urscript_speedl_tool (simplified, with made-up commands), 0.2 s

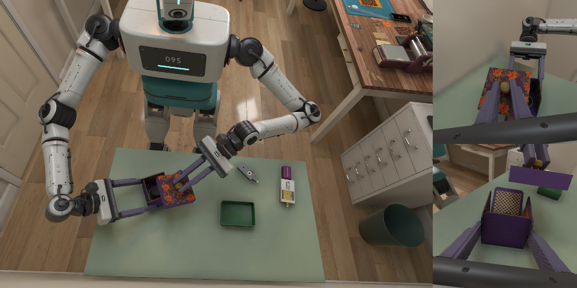R -145 826 243, 80 50 34, 39 0 -92, 90. L -31 718 244, -73 45 -51, -61 -11 79, 21. Base. Camera 861, 10 87 48, 99 -11 0

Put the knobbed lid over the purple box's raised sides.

right: speedl(in_tool([0.000, 0.000, 0.000, 0.00, 0.00, 0.00]), a=5)
right: rq_move(83)
left: speedl(in_tool([-0.066, 0.106, -0.081, 0.00, 0.24, -0.09]), a=5)
left: rq_move(222)
set_base([0.000, 0.000, 0.00])
